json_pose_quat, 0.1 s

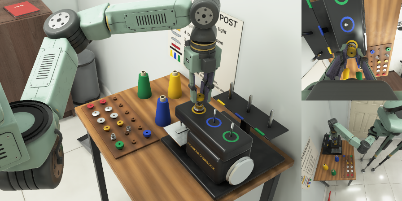R 700 52 195, 1 1 -100, -98 21 -1, 24. Base. Camera 220 -506 715, 40 70 -59, 85 -52 -3
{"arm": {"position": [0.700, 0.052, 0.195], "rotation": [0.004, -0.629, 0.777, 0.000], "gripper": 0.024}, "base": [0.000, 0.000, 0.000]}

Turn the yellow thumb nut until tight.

{"arm": {"position": [0.699, 0.051, 0.195], "rotation": [0.001, -0.416, 0.909, -0.001], "gripper": 0.018}}
